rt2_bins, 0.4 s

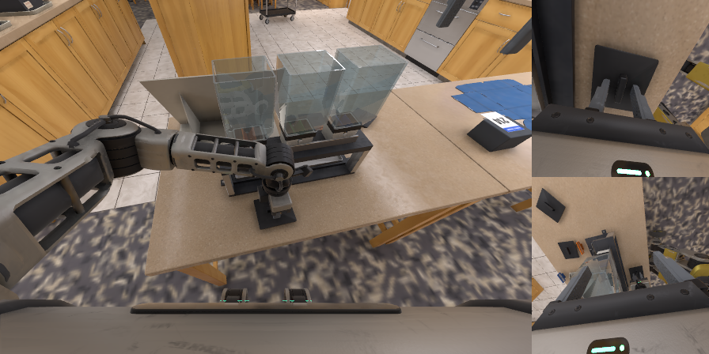R 461 -330 1202, 0 0 -100, -98 -21 0, 110. L 346 -26 809, -1 0 -100, -97 -23 1, 37. Base. Head 0 54. Camera 113 0 1292, 58 0 -81, 0 -100 0

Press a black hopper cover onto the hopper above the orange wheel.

0 128 128 128 128 128 128 1 128 128 127 128 128 128 254 128 128 128 128 128
